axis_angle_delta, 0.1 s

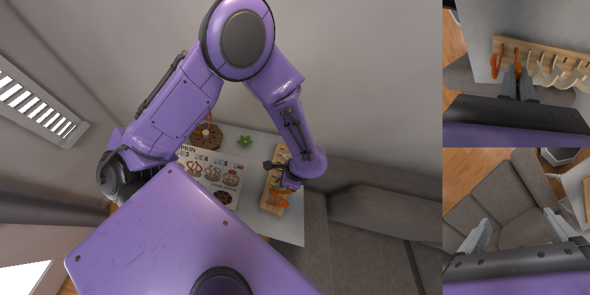R 262 -559 520, 0 0 -100, 0 100 0, 94. L 378 -30 197, 0 -1 -100, 95 30 0, 9. Base. Head 40 60. Camera 101 42 761, 38 32 -87, 64 -77 0

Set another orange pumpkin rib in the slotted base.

right position: 0.0 0.0 0.0; rotation: -0.81 -0.58 0.00 0.1
left position: -0.4 5.1 4.3; rotation: 0.58 0.80 -0.15 0.3; gripper: 0.0
base: 0.0 0.0 0.0
